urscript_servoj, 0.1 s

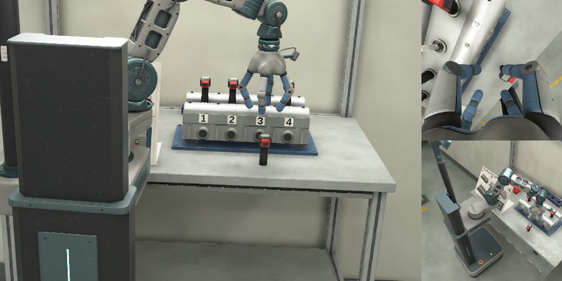R joints 14 49 18 96 0 66 126, 400 -389 164, 0 0 -100, -99 16 0, 66, tips 0 -42 158, 43 0 157, 0 42 157, -42 0 157. Torso joints 579. Base. Camera -1333 -370 660, 94 7 -33, 9 -100 4
servoj([0.2463, 0.8530, 0.3145, 1.6729, -0.0066, 1.1539, 2.2045])
rq_move(151)
set_thumb([0.000, -0.042, 0.158])
set_index([0.043, 0.000, 0.157])
set_middle([0.000, 0.042, 0.157])
set_ring([-0.042, 0.000, 0.157])
set_torso([0.579])
set_base([0.000, 0.000, 0.0000])

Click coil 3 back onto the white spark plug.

servoj([0.2818, 0.9154, 0.2745, 1.8029, -0.0045, 1.0644, 1.9474])
set_thumb([0.000, -0.042, 0.157])
set_index([0.042, 0.000, 0.157])
set_ring([-0.043, 0.000, 0.157])
set_base([0.000, 0.000, 0.0001])
